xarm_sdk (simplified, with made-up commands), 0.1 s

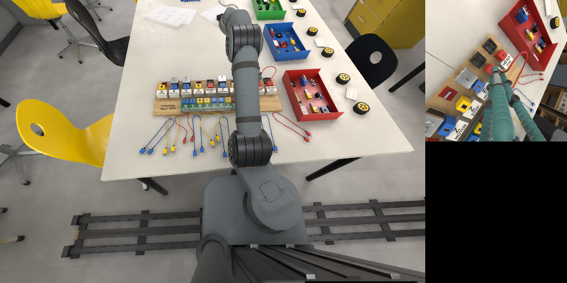R 682 -62 96, 1 -54 -84, 5 -84 54, 14. Base. Head 0 63. Camera 3 169 699, 45 0 -89, 0 -100 0
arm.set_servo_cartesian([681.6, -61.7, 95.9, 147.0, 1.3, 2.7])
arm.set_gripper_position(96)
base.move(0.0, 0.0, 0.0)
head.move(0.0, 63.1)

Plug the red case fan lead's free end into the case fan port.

arm.set_servo_cartesian([680.2, -63.1, 82.8, 142.8, 0.8, 2.6])
arm.set_gripper_position(3)
